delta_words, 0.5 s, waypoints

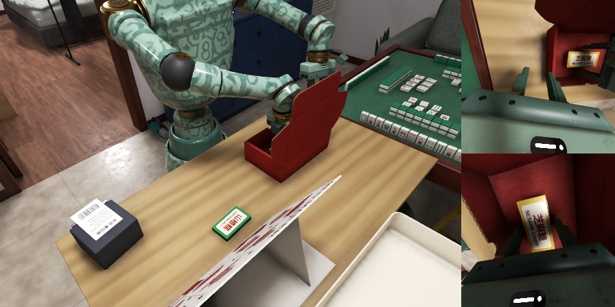R 149 624 768, 11 99 10, 66 0 -75, 66. L 262 530 891, 3 97 -25, -87 -10 -48, 36. Base. Camera 1442, -3 65 76, 100 5 0

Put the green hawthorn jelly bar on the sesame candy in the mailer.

R left 19 up 75 near 13 tipaway 0 L right 0 tipaway 0 B500500500
